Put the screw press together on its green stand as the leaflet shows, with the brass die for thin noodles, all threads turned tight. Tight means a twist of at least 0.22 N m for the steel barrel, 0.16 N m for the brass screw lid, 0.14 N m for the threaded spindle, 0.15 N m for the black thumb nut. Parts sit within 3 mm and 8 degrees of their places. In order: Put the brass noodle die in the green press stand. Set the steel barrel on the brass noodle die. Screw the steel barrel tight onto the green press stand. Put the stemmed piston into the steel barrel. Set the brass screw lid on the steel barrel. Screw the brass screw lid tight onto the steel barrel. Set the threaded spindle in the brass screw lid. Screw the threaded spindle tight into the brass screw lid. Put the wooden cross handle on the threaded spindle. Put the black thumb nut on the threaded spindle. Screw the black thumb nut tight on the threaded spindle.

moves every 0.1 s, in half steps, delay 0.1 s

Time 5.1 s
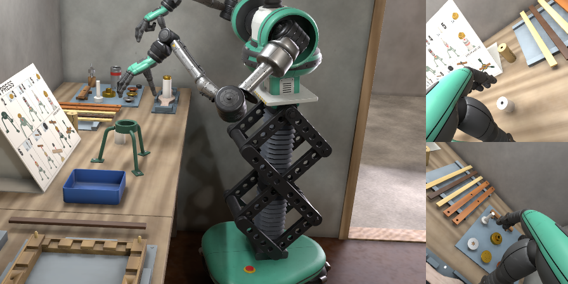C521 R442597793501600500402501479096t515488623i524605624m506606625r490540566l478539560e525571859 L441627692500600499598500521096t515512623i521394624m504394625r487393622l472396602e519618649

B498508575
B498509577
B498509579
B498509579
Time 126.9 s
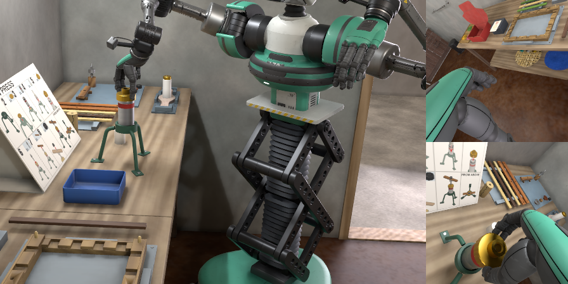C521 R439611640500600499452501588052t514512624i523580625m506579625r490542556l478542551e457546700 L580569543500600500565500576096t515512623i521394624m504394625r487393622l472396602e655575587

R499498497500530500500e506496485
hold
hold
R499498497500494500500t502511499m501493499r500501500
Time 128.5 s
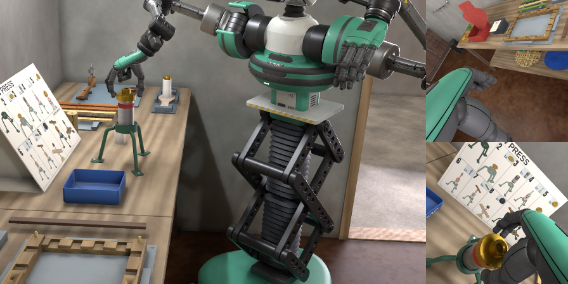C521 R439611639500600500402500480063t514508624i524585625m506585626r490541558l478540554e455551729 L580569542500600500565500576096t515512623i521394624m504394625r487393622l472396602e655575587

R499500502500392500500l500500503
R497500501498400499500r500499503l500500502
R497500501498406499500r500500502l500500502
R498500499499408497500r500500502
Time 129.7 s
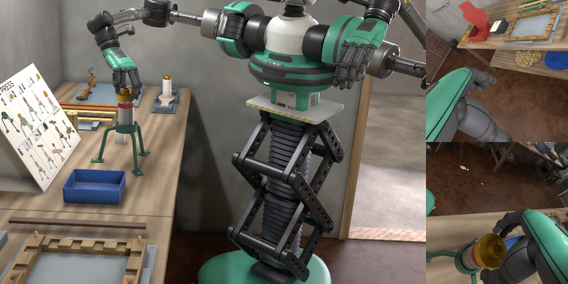C521 R439611639500600501573500431063t515508624i524585625m506585626r490540566l478539559e452560726 L580569543500600500565500576096t515512623i521394624m504394625r487393622l472396602e655575587

R502502501502390501500e505492393
R502502501501390503500
R500498500501390503500e518486414
R499498502504400502500e520482428 Le493508495
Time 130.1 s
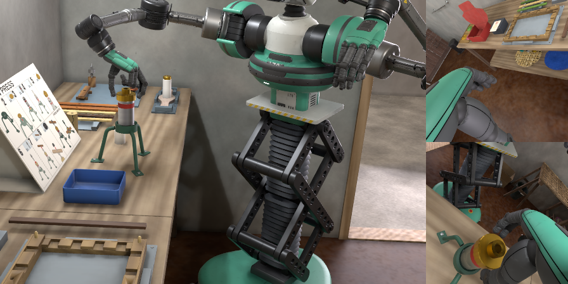C521 R439611639500600499599500517063t515508624i524585625m506585626r490540566l478539559e452559704 L580569542500600500565500576096t515512623i521394624m504394625r487393622l472396602e655575587

R499498502503440503500
R499500502503480503500
R498500504
hold
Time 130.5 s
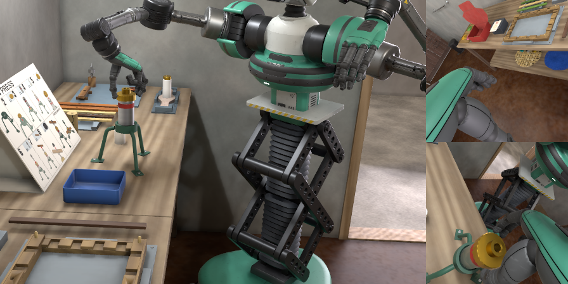C521 R439611639500600500580500560063t515508624i524585625m506585626r490540566l478539559e455557695 L580569542500600500565500576096t515512623i521394624m504394625r487393622l472396602e654576587

R500500500500500500500
R500500500t500501500i500499500m500499500
Rt500505500i500495500m500495500
R500498500
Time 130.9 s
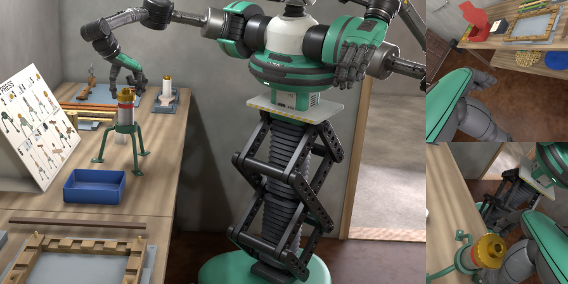C521 R439611639500600500580500560062t515508624i523585625m506585626r490540566l478539559e455557695 L580569542500600500565500576096t515512623i521394624m504394625r487393622l472396602e654576587

R500498500500504500500t500505500i500495500m500495500
R500498500500506500500t500499500i500495500m500495500
R500500500500512500500t500501500i500499500m500499500
R500500500500522500500t501508500i500497500m500496499r500500499l501500499
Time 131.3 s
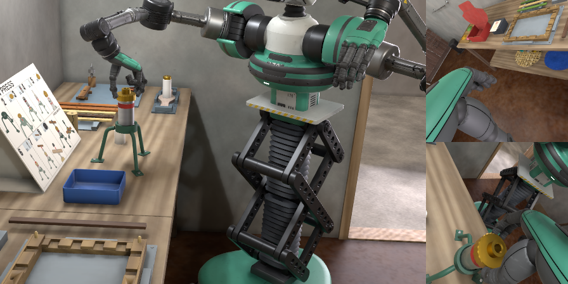C521 R439611639500600500582500557056t515510624i524581625m506580626r490540566l478539559e455557695 L580569543500600500565500576096t515512623i521394624m504394625r487393622l472396602e654576587

R500500500499548502500t501516498i499494499m500494498r500500497l501500497e492500529
R497500501500584500500t502520498i499492499m500492498
R497500501498606499500i499492499r500500497e484500582
R499500502498612499500t502519497i499490499m500490498r500500497l500500498
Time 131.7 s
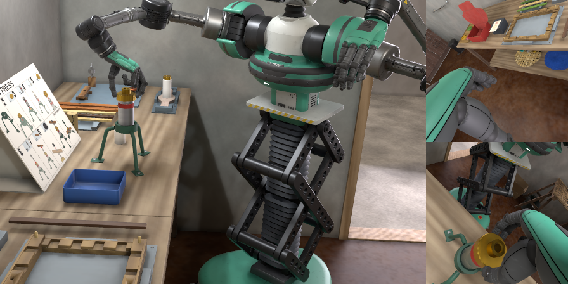C521 R439611638500600501599500514052t514513624i524580625m506579625r490540563l479539557e453558702 L580569542500600500565500576096t515512623i521394624m504394625r487393622l472396602e654576587

R499500502498612499500i499489499l500500498e496500605
R499500502498612499500r500500497l500501498
R499500502498612499500t503519498r500500497l501501498
R499500502498612499500e519508602
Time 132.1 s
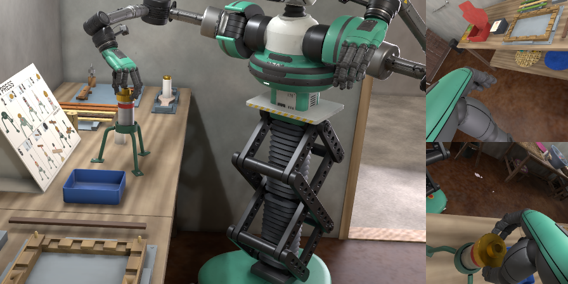C521 R439611639499600501577501436052t514513624i524580625m506579625r490540560l479540554e452558723 L580569542500600500565500576096t515512623i521394624m504394625r487393622l472396602e654576587

R501498503498608499500r500501498l500501498
R501500503498600499500
R502500501498594499500
R504500502497592501500t505519497r499501499l500501499
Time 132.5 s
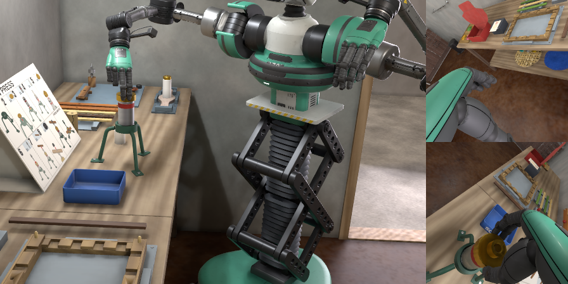C521 R439611639501600501509501400051t513513624i524580625m506579625r491541558l479541552e456560741 L580569543500600500565500576096t515512623i521394624m504394625r487393622l472396602e654576587

R504500502499590502500
R502500501500592500500e497502497
R503500499500594500500i498490499r500501499l500500499
R504500500499600502500
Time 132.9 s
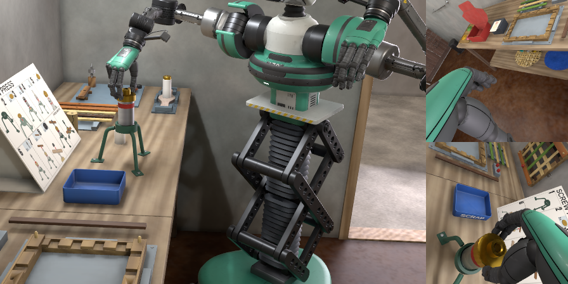C521 R439611639502600500444501417051t514513624i524580625m506579625r490542557l478542551e458561745 L580569543500600500565500576096t515512623i521394624m504394625r487393622l472396602e654576587

R504500500501606503500
R503500497502610501500e483454403
R503500497502612501500
R503500497502614501500e496458389
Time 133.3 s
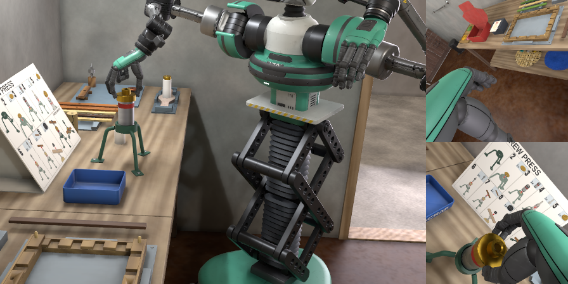C521 R439611639501600500404501472052t515513624i524580625m506579625r490542556l478542551e454555732 L580569543500600500565500576096t515512623i521394624m504394625r487393622l472396602e654576587

R502500496502614501500
R502500496502612501500e508482397
R502500496503612499500e516482404
R501500498503612499500e520484415
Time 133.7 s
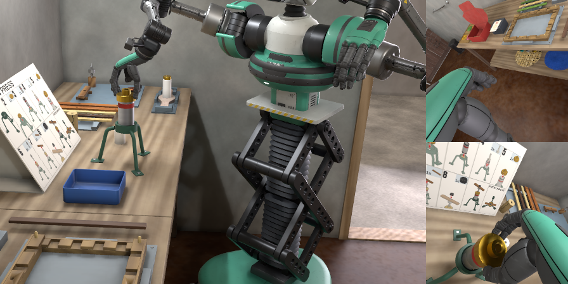C521 R439611639500600499421501562051t512514624i524580625m507579625r490542556l478542551e454549710 L580569543500600500565500576096t515512623i521394624m504394625r487393622l472396602e654576587

R503500499503614499500t509518498r500501500e521488426
R503498499502594501500e520488445
R499498497500550500500t515518498i498489499m499489498
Rt517518498
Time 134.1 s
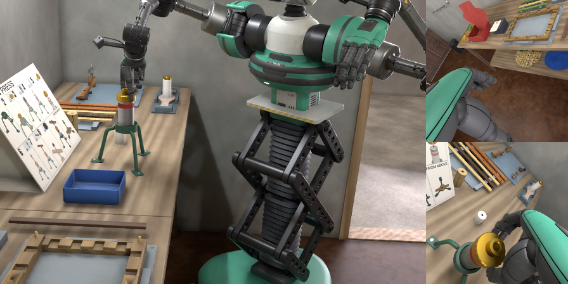C521 R440611639499600500481500598050t509514624i524580626m507579625r490543556l478542551e458546695 L581569543500600500565500576096t515512623i521394624m504394625r487393622l472396602e654576587

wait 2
Rt505510499i499494499m499494499
Rt500501500i500499500m500499500
Rt499499500i500501500m500501500
Rt500499500i500502500m500501500
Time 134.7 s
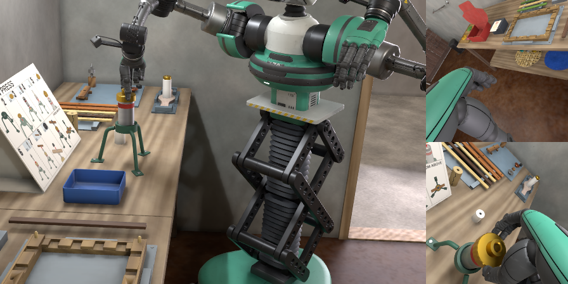C521 R439611639500600500483500599052t513513624i524580626m506580626r490543556l478542551e458546694 L580569543500600500565500576096t515512623i521394624m504394625r487393622l472396602e654576587

Rt500498500i500502500m500502500
Rt500498500i500503500m500502500
Rt501496500i500504500m500505500r500499502l500499501
Rt502497500i500502500r500498506l501498505
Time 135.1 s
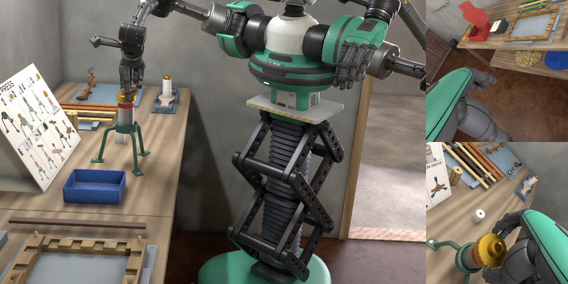C521 R439611639500600500483500599057t513511624i524583626m506582626r490543556l478542551e458546694 L580569542500600500565500576096t515512623i521394624m504394625r487393622l472396602e654576587

Rm500502500r500499504l500498504
Rr500497504l501498504
R500494500t501500500i499500500r500498504l500499504
R500484500
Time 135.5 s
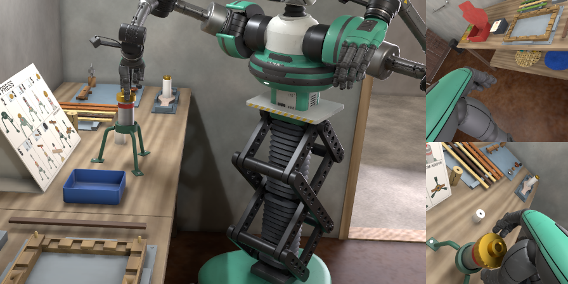C521 R439611639500600500483500599063t514508624i524585626m506586626r490541561l478540555e458546694 L580569542500600500565500576096t515512623i521394624m504394625r487393622l472396602e654576587

R498470504500498500500
R493454510500494500500r500500502l501500502e509470510
R479450528500488500500e509460530
R458458556502482501500r500501501e500468559
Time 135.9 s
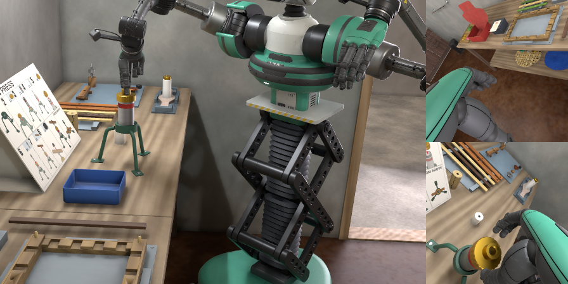C521 R438605640500600500481500598062t515508624i523585626m506585626r490539565l478539559e459542696 L580569542500600500565500576096t515512623i521394624m504394625r487393622l472396602e654576587

R442472584502476501500
R430486600500470500500
R426496610500464500500
R427502612502460501500
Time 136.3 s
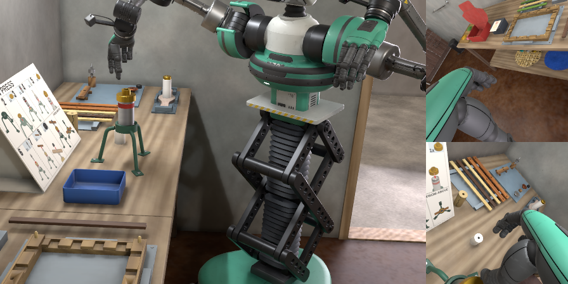C521 R429599653500600500467500594062t515508624i523585626m506585626r490540566l479539560e458539713 L580569542500600500565500576096t515512623i521394624m504394625r487393622l472396602e654576587

R431508612502458501500
R434512611502458501500e508584628
R435516614501458503500e516608618
R434520617501462503500e529608609
